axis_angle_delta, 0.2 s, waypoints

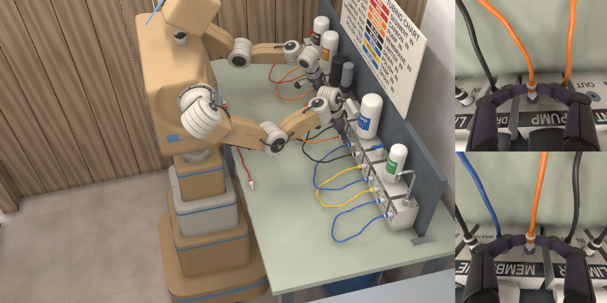R 552 -122 63, 31 0 -95, -1 100 0, 9, tips 0 -14 130, 0 11 130. L 553 103 62, 31 -1 -95, 2 100 0, 9, tips 0 14 129, 0 -11 129. Base. Camera -42 -1299 1428, 9 66 -74, 98 -20 -7

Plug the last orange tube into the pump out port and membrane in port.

right position: 0.3 -0.1 0.0; rotation: 0.20 0.50 0.84 0.1; gripper: 0.0; thumb: 0.0 0.9 -0.5; index: 0.0 -1.3 -0.7
left position: 0.4 0.0 0.0; rotation: -0.91 -0.14 -0.39 0.1; gripper: 0.0; thumb: 0.0 -1.3 -0.8; index: 0.0 1.9 -1.3
